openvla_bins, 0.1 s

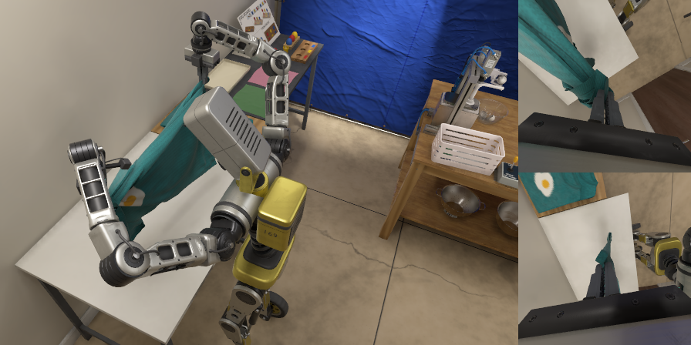R -200 -333 1375, -7 67 74, 91 35 -23, 4. L -435 94 1085, -5 68 73, 29 71 -64, 4. Base. Camera 1385, 4 -68 -73

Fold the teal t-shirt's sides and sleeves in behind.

128 128 128 128 128 128 0 128 128 128 129 111 109 0 128 128 128
